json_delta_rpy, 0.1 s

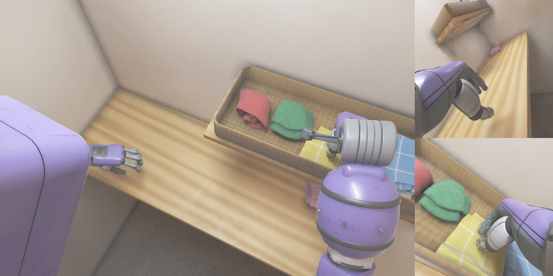R 572 -294 1131, -5 1 -100, 100 -1 -5, 9, tips 15 35 124, 21 58 125, 4 60 125, -13 61 122. L 396 200 902, 18 -29 -94, -50 80 -34, 39, tips 14 -20 125, 21 -74 126, 3 -75 125, -13 -75 122. Base. Camera 183 -213 1748, 42 26 -87, 44 -90 -5

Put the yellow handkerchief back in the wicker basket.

{"right": {"grip": 0.14, "middle": {"middle_x": 0.0, "middle_y": 1.1, "middle_z": 0.9}}}
